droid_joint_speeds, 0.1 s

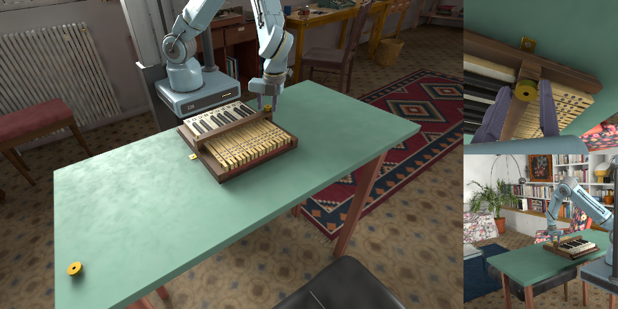R joints -39 42 -38 107 22 52 25, 541 106 91, -1 -1 -100, 84 55 -1, 39. Torso joints 520. Base. Camera 1089 -361 479, -68 37 -63, 53 85 -8

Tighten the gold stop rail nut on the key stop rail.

[0.45, -0.24, 0.74, 0.08, -0.51, -0.25, -1.67, 0.46, 0.000, 0.000, 0.000, 0.00]
